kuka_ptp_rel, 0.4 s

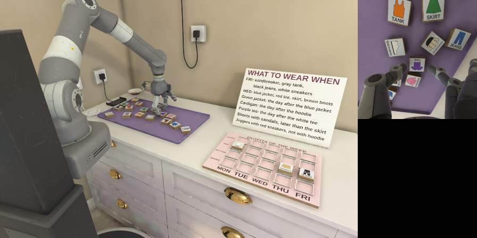R joints -20 48 -40 97 25 56 -47, 638 -88 48, 4 0 -100, 99 -10 4, 50, tips 0 -38 176, 30 124 157, 0 36 178, -30 125 157. Torso joints 732. Base. Camera -382 -500 533, 85 26 -45, 27 -96 -4

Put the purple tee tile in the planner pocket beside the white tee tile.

PTP_REL {A1 0.10, A2 1.47, A3 0.57, A4 -0.09, A5 0.89, A6 -1.59, A7 0.49}
GRIP(50.7)
